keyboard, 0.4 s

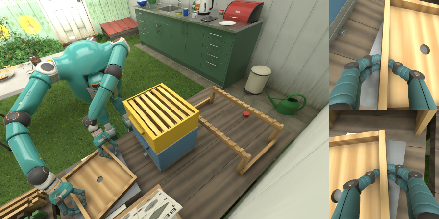R -457 770 167, 48 82 -31, -65 10 -76, 15, tips 0 -17 146, 12 14 147, -12 15 147. L -371 768 424, 38 82 -44, -64 -11 -76, 15, tips 0 16 145, 12 -15 146, -12 -16 146. Base. Camera 1528, -6 70 71, 100 8 0

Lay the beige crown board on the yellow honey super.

R> x15 thumb 0 31 -18 index 0 -24 -12 middle 0 -26 -13 L> x6 thumb 0 -4 0 index 0 4 0 middle 0 3 0
